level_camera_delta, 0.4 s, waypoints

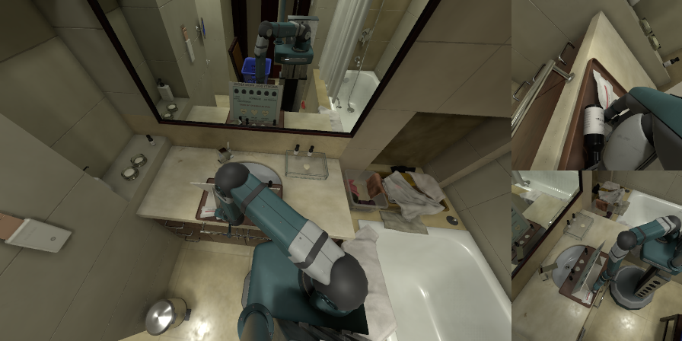R -178 956 346, 9 98 20, -90 0 44, 44, tips 13 7 125, 15 89 125, 6 43 74. Base. Head 8 55. Camera 1755, 0 82 57, 100 0 0

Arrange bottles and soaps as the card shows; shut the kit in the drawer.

R514515489497498496488t503491499i504473498m500500500 B500500500 E500500
